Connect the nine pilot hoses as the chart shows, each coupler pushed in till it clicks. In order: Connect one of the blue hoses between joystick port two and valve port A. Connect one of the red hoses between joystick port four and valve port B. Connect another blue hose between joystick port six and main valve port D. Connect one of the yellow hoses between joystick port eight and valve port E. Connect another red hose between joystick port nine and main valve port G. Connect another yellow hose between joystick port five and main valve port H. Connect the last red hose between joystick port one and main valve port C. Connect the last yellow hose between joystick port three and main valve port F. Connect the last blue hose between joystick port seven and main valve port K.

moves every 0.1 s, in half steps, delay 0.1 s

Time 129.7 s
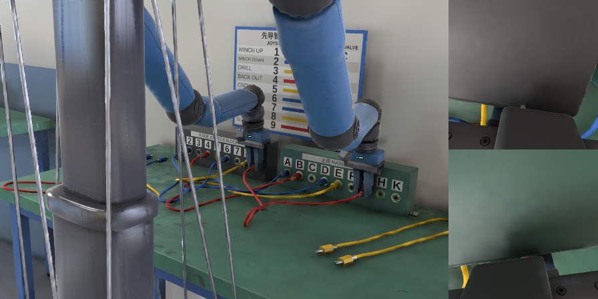C514 R597607576510599513579500439016e556544497 L526607632510599514579501439017e476546557

hold
R499498498502500499518 L502498499500500497517
R500498500 L502496499
hold
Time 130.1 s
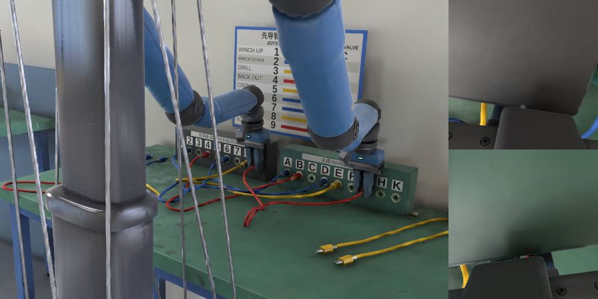C514 R597607576510599513579500439016e556544497 L527607632511598514579500439023e476545557

L500498500
hold
hold
hold
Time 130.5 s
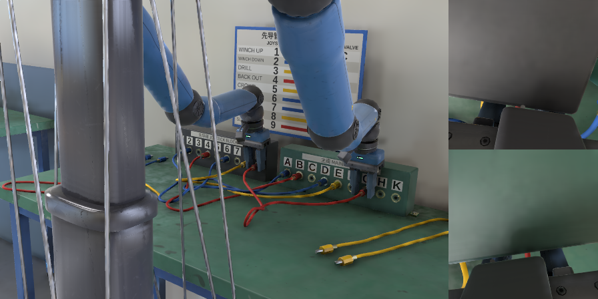C514 R597606576510599514579500439034e555544497 L527607632511598514579500439034e476545557

hold
R499488498 L498488497
R496474495 L496474495
R494454492 L494454492
R493436488 L492436486
